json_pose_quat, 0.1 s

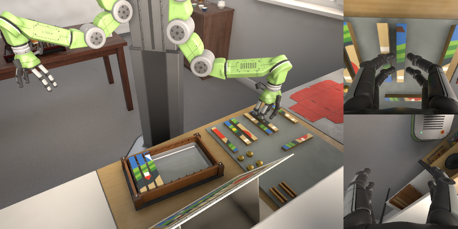R 348 -385 235, 0 0 -100, 0 100 0, 126, tips 18 -74 147, 18 74 147, -18 74 147, -18 -74 147. L 87 592 48, 0 0 -100, -67 74 0, 24, tips 19 20 147, 18 -20 147, -18 -20 147, -18 21 147. Base. Camera 1009 426 721, -75 -24 -61, -28 96 -3
{"right": {"position": [0.348, -0.385, 0.235], "rotation": [0.000, 0.000, -1.000, 0.000], "gripper": 0.126, "thumb": [0.018, -0.074, 0.147], "index": [0.018, 0.074, 0.147], "middle": [-0.018, 0.074, 0.147], "ring": [-0.018, -0.074, 0.147]}, "left": {"position": [0.087, 0.592, 0.048], "rotation": [0.000, 0.361, -0.933, 0.001], "gripper": 0.024, "thumb": [0.019, 0.020, 0.147], "index": [0.018, -0.020, 0.147], "middle": [-0.018, -0.020, 0.147], "ring": [-0.018, 0.021, 0.147]}, "base": [0.000, 0.000, 0.000]}

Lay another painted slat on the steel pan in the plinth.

{"left": {"position": [0.088, 0.592, 0.045], "rotation": [0.001, 0.361, -0.932, -0.001], "ring": [-0.018, 0.020, 0.147]}}
